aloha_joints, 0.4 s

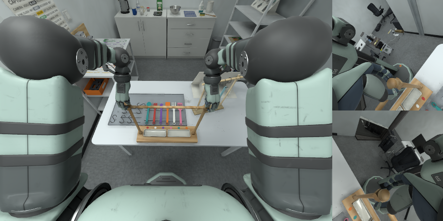R joints 140 -12 -17 88 -51 -76 -153, 457 -202 388, 17 3 -99, -97 -18 -17, 43, tips 13 11 105, 20 67 105, 5 67 106, -8 34 55. L joints 139 -9 -14 85 -51 -78 -145, 461 192 391, 17 -1 -98, 98 -10 17, 28, tips 13 -19 105, 20 -60 105, 5 -60 105, -8 -37 47. Torso joints 835. Base. Head 0 55. Camera 128 0 807, 57 0 -82, 0 -100 0
[2.430, -0.160, -0.243, 1.489, -0.898, -1.360, -2.538, 0.34, 0.013, -0.019, 0.105, 0.020, -0.060, 0.105, 0.005, -0.060, 0.105, -0.008, -0.037, 0.047, 2.438, -0.206, -0.304, 1.527, -0.889, -1.331, -2.677, 0.53, 0.013, 0.011, 0.105, 0.020, 0.067, 0.105, 0.005, 0.067, 0.106, -0.008, 0.034, 0.055, 0.835, 0.000, 0.000, 0.000, 0.002, 0.960]

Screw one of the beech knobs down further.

[2.430, -0.160, -0.243, 1.489, -0.898, -1.360, -2.538, 0.53, 0.013, -0.011, 0.105, 0.020, -0.066, 0.105, 0.005, -0.066, 0.105, -0.008, -0.035, 0.054, 2.438, -0.206, -0.303, 1.527, -0.889, -1.331, -2.677, 0.53, 0.013, 0.011, 0.105, 0.020, 0.067, 0.105, 0.005, 0.067, 0.106, -0.008, 0.034, 0.055, 0.835, 0.000, 0.000, 0.000, 0.003, 0.959]
